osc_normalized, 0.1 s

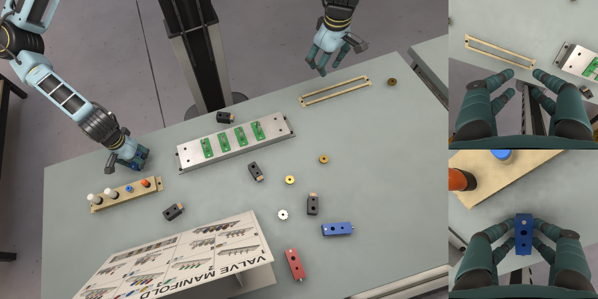R 425 -320 23, 0 0 -100, -46 -89 0, 25, tips 18 -19 131, 19 22 131, -19 21 131, -19 -20 131. L 414 299 170, 0 0 -100, 33 -94 0, 28, tips 19 22 131, 19 -22 131, -19 -22 131, -19 22 131. Base. Camera 864 -46 763, -45 1 -89, 29 95 -14

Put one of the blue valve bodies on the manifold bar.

[0.000, 0.000, 0.000, 0.000, 0.000, 0.000, 0.85, 0.000, 0.014, -0.003, 0.000, -0.020, -0.008, 0.000, -0.021, -0.007, 0.000, 0.021, -0.008, 0.000, 0.000, 0.000, 0.000, 0.000, 0.000, 0.51, 0.000, 0.000, 0.000, 0.000, 0.000, 0.000, 0.000, 0.000, 0.000, 0.000, 0.000, 0.000, 0.000, 0.000, 0.000]
